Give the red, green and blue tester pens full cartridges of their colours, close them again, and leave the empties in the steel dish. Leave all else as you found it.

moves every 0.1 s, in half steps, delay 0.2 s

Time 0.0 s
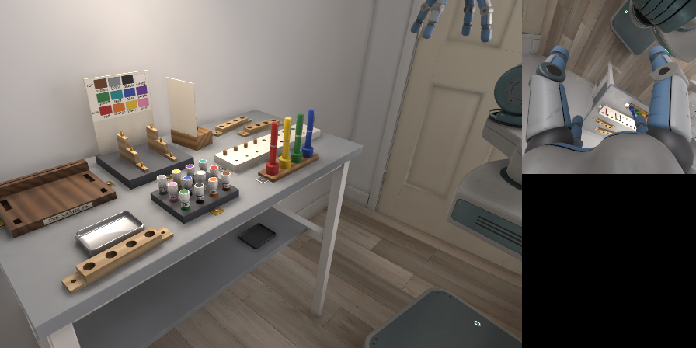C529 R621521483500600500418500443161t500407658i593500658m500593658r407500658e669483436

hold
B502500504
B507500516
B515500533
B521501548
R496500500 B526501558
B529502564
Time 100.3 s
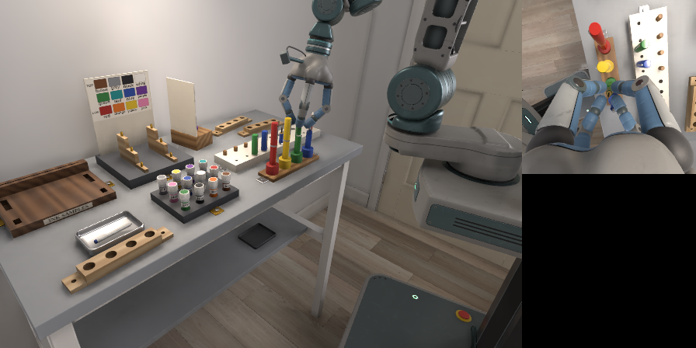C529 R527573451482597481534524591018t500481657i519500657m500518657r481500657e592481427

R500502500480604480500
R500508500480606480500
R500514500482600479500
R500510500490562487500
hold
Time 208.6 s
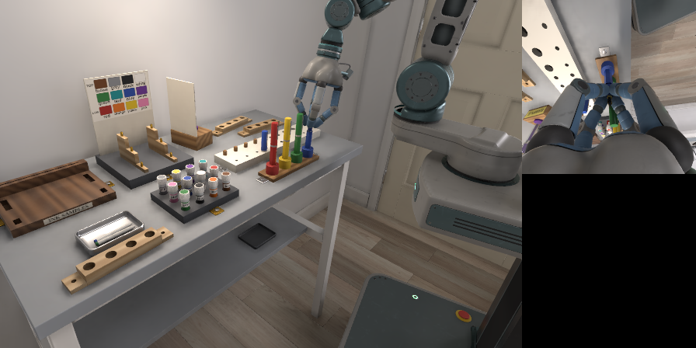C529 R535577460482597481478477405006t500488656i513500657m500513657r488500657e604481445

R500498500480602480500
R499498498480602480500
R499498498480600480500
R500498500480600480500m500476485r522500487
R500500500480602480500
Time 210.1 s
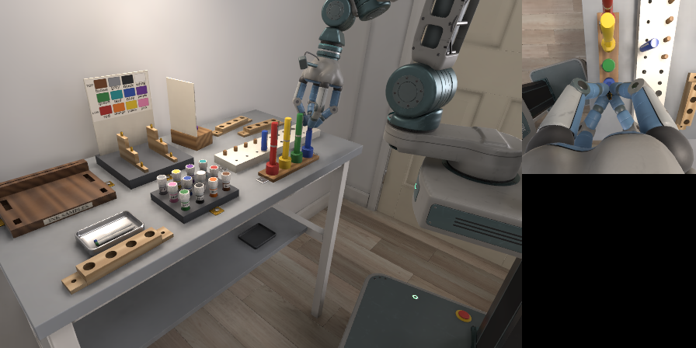C529 R536577460483597481507520598006t500487657i514500658m500512657r489500656e593481429

R498500501481602482500m501480488
R500500500480602480500m501480488
R498500501483596481500t500516491m501480488
R498500501489562490500i475499484m501481488r520499488
Ri476499485m502481489r521499488
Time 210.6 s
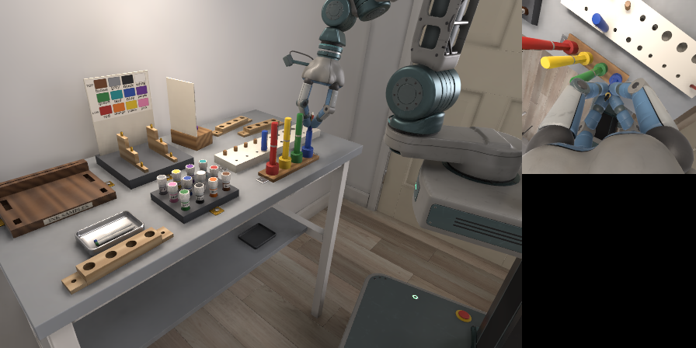C529 R536577460483597481586524545006t500486657i514500657m500511656r489500657e589481426

R498500501499504498500i476499485m502481489r520499488
Ri476499485m502481489r520499488
Ri476499485m502481489r521499488
Rt500513493i481499489m501486492r516499491
Rt500504498i494500497m500495498r505500497
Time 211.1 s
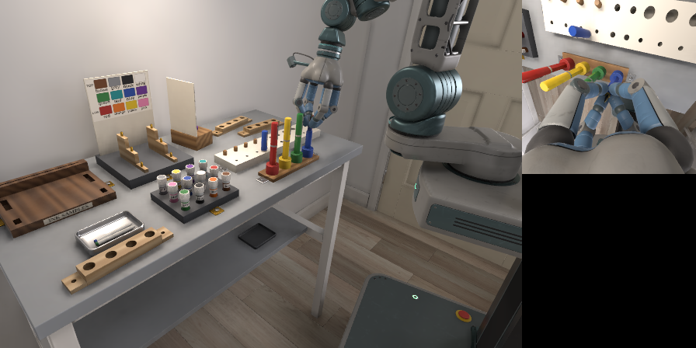C529 R536577460483597481596521519006t500486658i513500657m500511656r488500657e588481425

Rt500499500i501500500m500501500r499500500
Rt500497500i503500500m500503500r497500500
Rt500496500i504500500m500504500r496500500
hold
hold
Rm500502500r498500500
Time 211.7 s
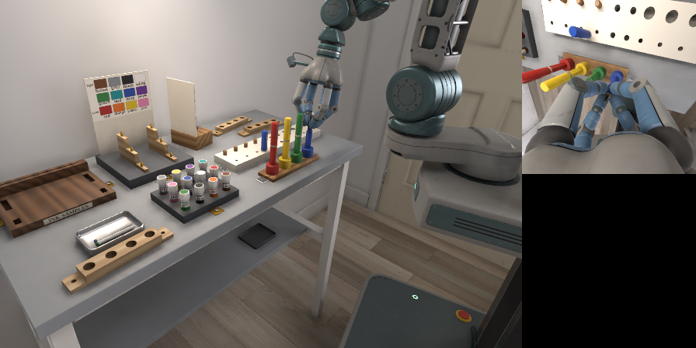C529 R536577460483597481596521519013t500482658i516500657m500514657r485500658e588481425

R500496500i501500500r498500500
R500476500m500502501
R500452500501498502500
R498434501501494502500
R494430501503482503500m500501500
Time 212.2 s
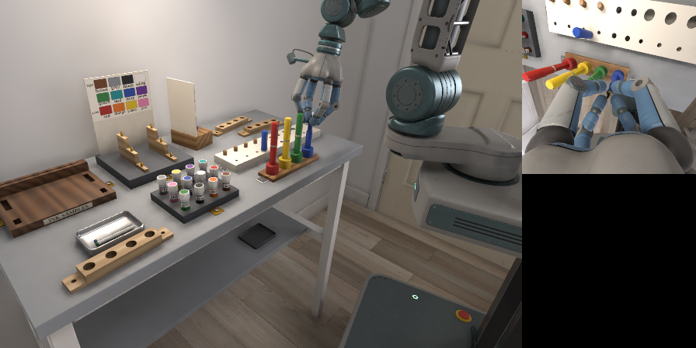C529 R535573460483597481596521519018t500481658i519500658m500518657r482500658e589481425

R485458500511456504500
R475488498516428506500
R466502498517412508500
R464504498519408509500
R466506498519406509500
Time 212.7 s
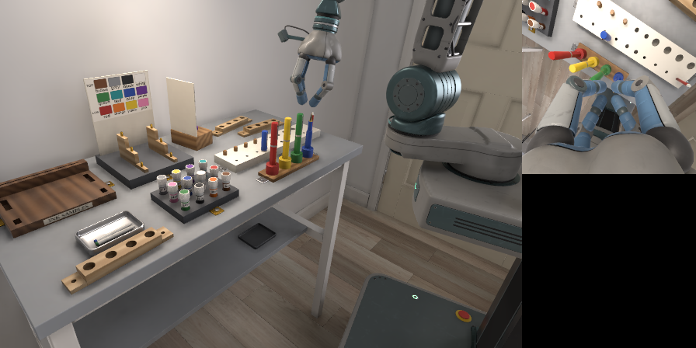C529 R531562460486598484579521557019t500481658i519500658m500519657r481500658e591481423

R467506495517404508500
R466504498517404508500
R466504498516404506500
R466504498515404504500
R464506498514404502500
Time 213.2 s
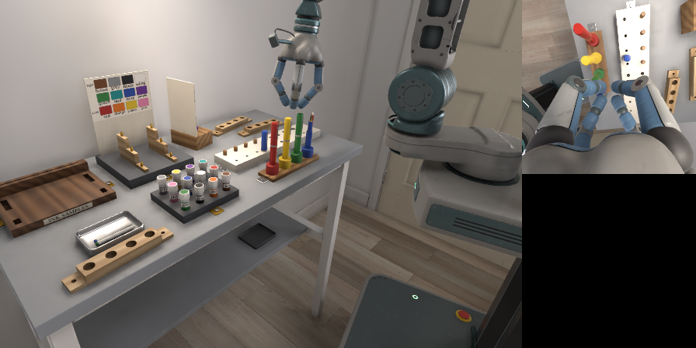C529 R522563459491599489502511599019t500481658i519500658m500519657r481500658e587481429

R466506498514404502500
R466504498512404501500
R466504498511404500500
R466506498508404499500
R468506497508408499500
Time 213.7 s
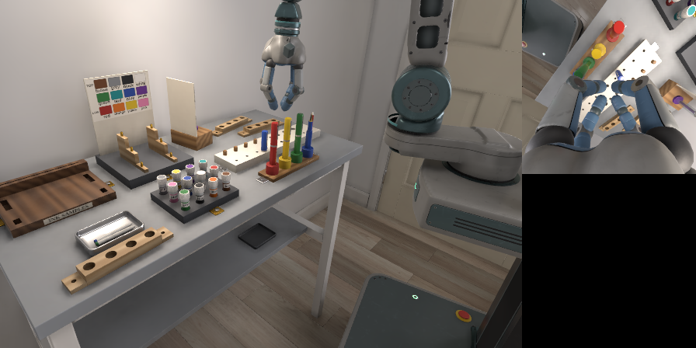C529 R512565458497600496417500556019t500481658i519500658m500519657r481500658e579481435

R471510498508418499500
R479522498505444498500
R491532500502470499500
R496522500500488500500
R500508500
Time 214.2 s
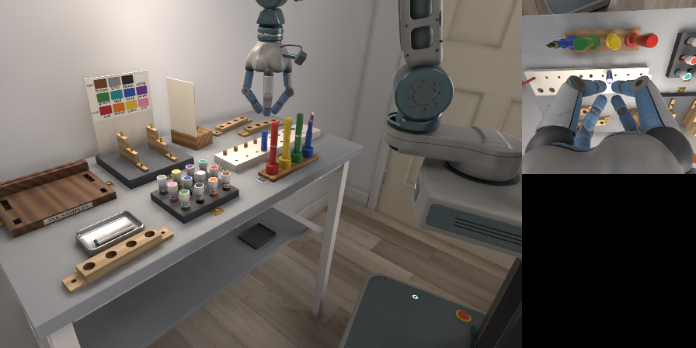C529 R506570458500600500400500497019t500481658i519500658m500519657r481500658e572483438

R500500500
hold
hold
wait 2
R500524500t500498500i503500500m500503500r497500500
R500548500
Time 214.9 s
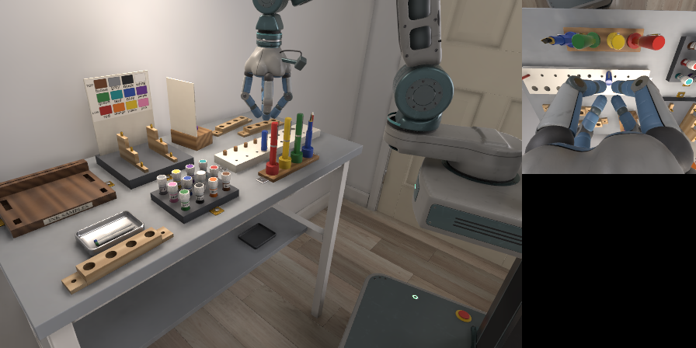C529 R505571458500600500400500496019t500481658i519500658m500519657r481500658e571483438

R500558500m500502500
R501556502
R501544502
R500528500
R502512499
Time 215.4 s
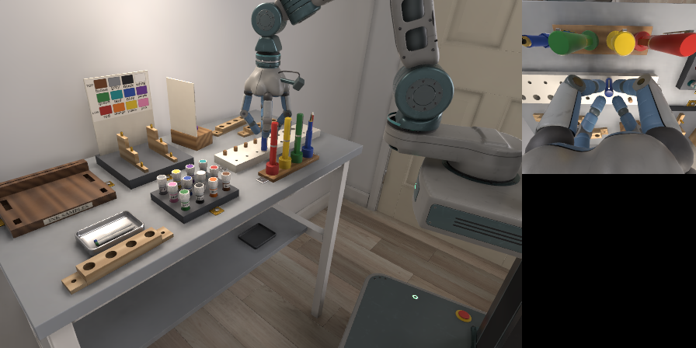C529 R505583458500600500400500496024t500479658i522500658m500521657r479500658e567485440

hold
R500500500
hold
Rt500506500i495500500m500495500r505500500
hold
Rt500506499i495500500m500495500r505500500
Rt500506499i495500500m500495500r505500500
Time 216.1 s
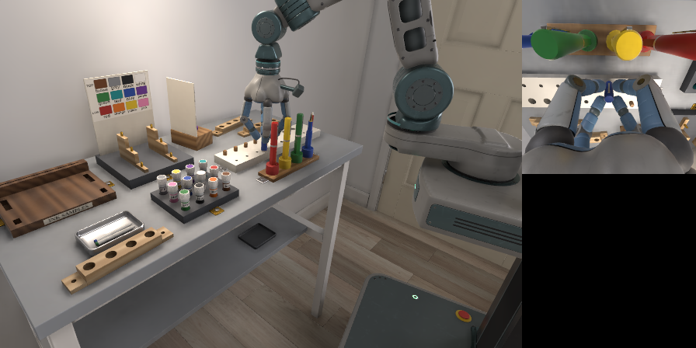C529 R506586458500600500400500496022t500480658i521500658m500520657r479500658e566485440

Rt500501500i495500500m500499500r506500500
Rt500501499i498500499m500498499r502500499
Rt500510495i486500492m500485492r514500492
Rt500519489i474500483m500472483r527500482
Rt500523485i467500476m500465476r535500475
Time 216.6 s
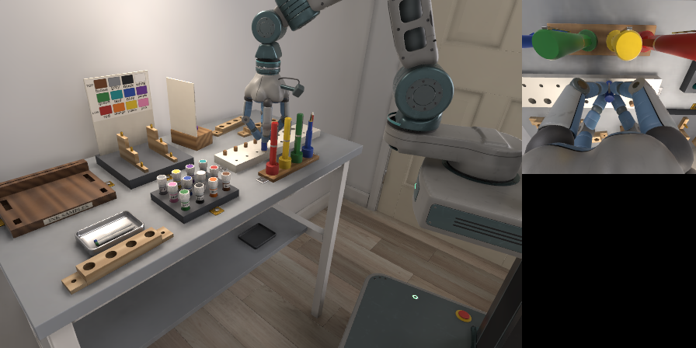C529 R506586458500600500400500496014t500485658i516500658m500517658r484500659e566485440

Rr534500476
Rm500466476r533500476
hold
Rt500521487
R500496500
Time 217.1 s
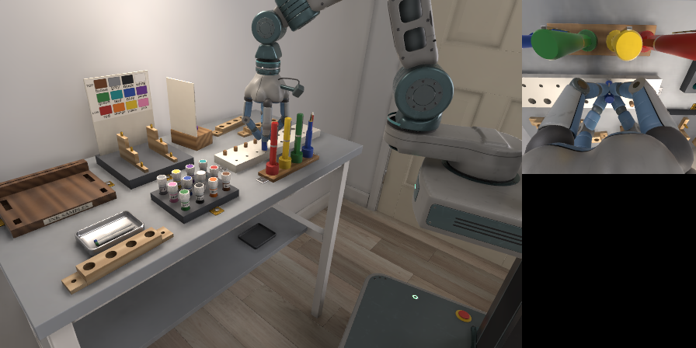C529 R506586458500600500400500496009t500487656i514500657m500515657r485500657e566485440

R500476500
R500450500
R500428500
R501414502
R507410501
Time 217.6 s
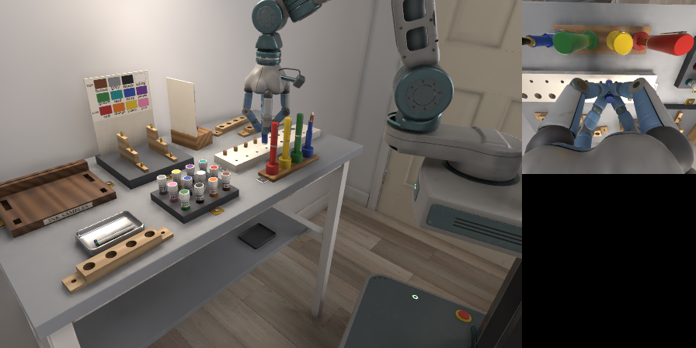C529 R506576458500600500400500496009t500487656i514500657m500515657r486500657e570484439

R521414502
R547434501
R571456503
R588474505e579494476
R591486503
